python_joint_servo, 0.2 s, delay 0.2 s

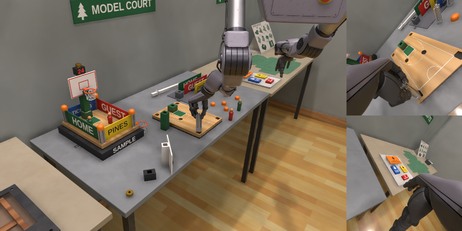R joints 25 -14 54 -20 -43 12, 618 -139 180, 0 0 -100, 100 0 0, 96, tips 15 -12 123, 26 105 124, 5 106 125, -16 106 122, -40 102 103. L joints -47 -3 104 -37 -51 72, 97 327 109, -21 -5 -98, -57 -81 16, 17, tips 15 -30 124, 22 -63 125, 5 -61 125, -12 -42 56, -28 -40 50. Torso joints 718. Base. Camera -1058 277 753, 86 13 -49, 16 -99 1
right.servo_j([0.435, -0.240, 0.945, -0.345, -0.759, 0.204])
right.gripper.move(0.096)
right.move_thumb(0.015, -0.012, 0.123)
right.move_index(0.026, 0.105, 0.124)
right.move_middle(0.005, 0.106, 0.125)
right.move_ring(-0.016, 0.106, 0.122)
right.move_little(-0.040, 0.102, 0.103)
left.servo_j([-0.826, -0.047, 1.807, -0.654, -0.883, 1.260])
left.gripper.move(0.017)
left.move_thumb(0.015, -0.030, 0.124)
left.move_index(0.022, -0.063, 0.125)
left.move_middle(0.005, -0.061, 0.125)
left.move_ring(-0.012, -0.042, 0.056)
left.move_little(-0.028, -0.040, 0.050)
torso.move(0.718)
base.move(0.000, 0.000, 0.000)

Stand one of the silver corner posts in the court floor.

left.servo_j([-0.817, -0.043, 1.780, -0.660, -0.861, 1.272])
left.gripper.move(0.002)
left.move_thumb(0.016, -0.046, 0.119)
left.move_index(0.022, -0.058, 0.123)
left.move_middle(0.005, -0.048, 0.120)
left.move_ring(-0.012, -0.043, 0.056)
left.move_little(-0.027, -0.040, 0.051)
